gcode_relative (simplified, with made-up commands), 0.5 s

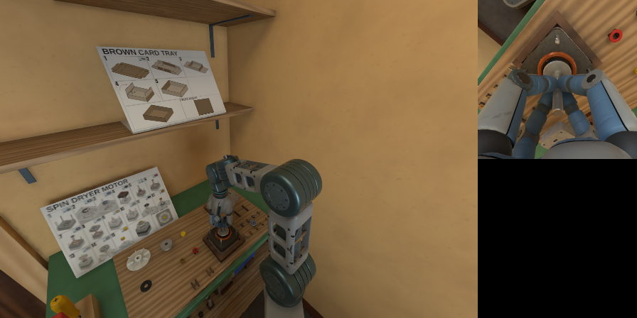R 496 9 145, 0 0 -100, 94 35 0, 6, tips 0 -12 157, 13 0 157, 0 13 157, -13 0 157. Base. Camera 24 129 731, 80 -33 -50, -38 -93 0

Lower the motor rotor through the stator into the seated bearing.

G91 G1 X-0.2 Y0.6 Z-12.6 A0.0 B0.0 C0.0 S0.0
